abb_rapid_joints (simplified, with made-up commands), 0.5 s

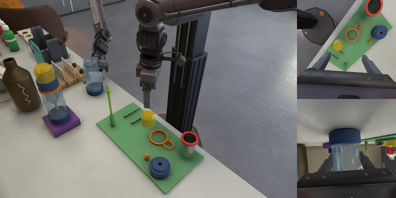R joints 48 59 -119 105 35 5 51, 407 -96 866, 58 74 -34, -79 62 0, 70. L joints 121 68 -133 133 -72 -1 104, 336 265 994, 0 -1 -100, 74 68 0, 91. Torso joints 810. Base. Camera 668 718 1454, -44 -62 -65, -82 58 1
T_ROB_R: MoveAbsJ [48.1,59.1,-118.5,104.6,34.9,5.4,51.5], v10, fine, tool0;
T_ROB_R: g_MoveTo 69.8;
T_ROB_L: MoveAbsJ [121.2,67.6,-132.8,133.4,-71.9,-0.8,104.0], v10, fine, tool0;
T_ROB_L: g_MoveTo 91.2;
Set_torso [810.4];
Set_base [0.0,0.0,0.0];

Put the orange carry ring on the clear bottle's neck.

T_ROB_R: MoveAbsJ [48.5,58.8,-119.0,104.4,35.1,5.3,51.9], v10, fine, tool0;
T_ROB_R: g_MoveTo 60.1;
T_ROB_L: MoveAbsJ [92.0,75.4,-124.0,121.2,-61.7,-15.4,86.2], v300, fine, tool0;
Set_base [0.1,0.1,0.0];
